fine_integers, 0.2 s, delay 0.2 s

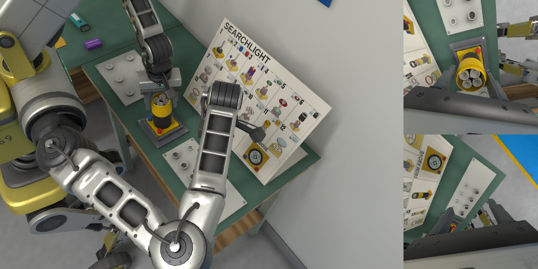R 353 -294 183, 0 0 -100, -62 -78 0, 80. L 326 -44 117, 0 0 -100, -94 33 0, 68. Base. Camera 89 -610 860, 32 46 -83, 87 -49 6
35331,-29449,18268,-29633,10383,-33,7985,32627,-4357,11720,18181,-25602,8,6786,0,0,0

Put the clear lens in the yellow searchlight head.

35326,-29457,18263,-29632,10383,-32,7985,32632,-4374,11724,15296,-27430,7,5486,0,-3,-2
